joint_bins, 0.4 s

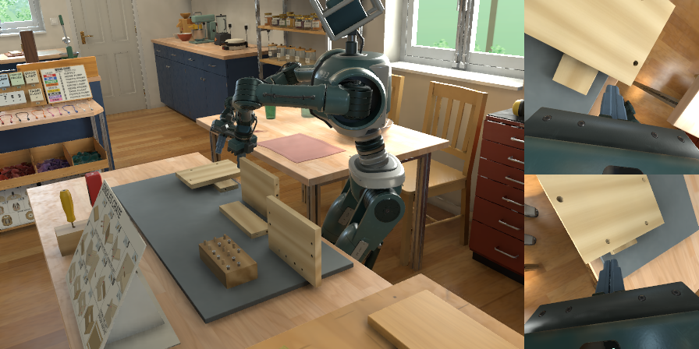R joints 76 63 -97 81 -62 46 -110, 533 -314 90, 28 50 -82, 85 26 45, 0. L joints 96 -7 -119 83 -90 49 50, 427 -132 90, 16 -21 -96, -68 -73 5, 0. Torso joints 414. Base. Camera 256 1607 737, 5 -93 -37, -100 -3 -5

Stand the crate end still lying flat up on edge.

127 129 128 129 128 128 127 12 127 128 129 128 128 127 128 0 128 128 128 128
